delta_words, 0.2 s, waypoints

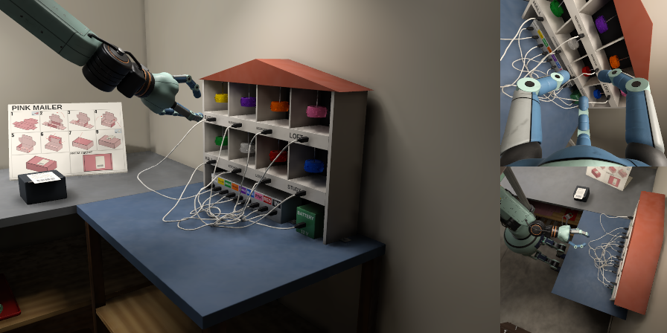R -142 122 1082, 57 39 72, 81 -43 -41, 50, tips 0 -33 147, 29 17 146, -29 16 147. Base. Camera 454, 0 24 97, 100 -1 0

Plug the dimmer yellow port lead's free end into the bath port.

R right 12 up 3 near 36 tipnear 3 cw 2 tipleft 3t500500500i500500500m500500500 B500500500
